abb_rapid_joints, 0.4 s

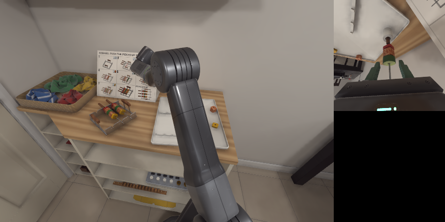R joints -66 48 53 -41 78 94, 502 519 274, 61 -21 -76, 33 94 0, 53. Torso joints 380. Base. Head 40 39. Camera -103 57 673, 60 49 -63, 64 -77 0
MoveAbsJ [-65.9,48.4,52.8,-40.9,78.4,93.6], vmax, fine, tool0;
g_MoveTo 53.4;
Set_torso [380.0];
Set_base [0.0,0.0,0.0];
Set_head [39.6,39.0];

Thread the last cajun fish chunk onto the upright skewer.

MoveAbsJ [-66.3,48.3,52.9,-40.9,78.7,93.9], vmax, fine, tool0;
Set_head [39.5,39.0];
